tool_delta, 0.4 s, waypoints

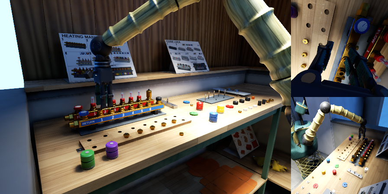R -180 203 717, 0 100 0, -57 0 82, 42. Base. Camera 1218, 0 25 97, 100 0 0

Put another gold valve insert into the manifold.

R473377559500500500500 B500500500
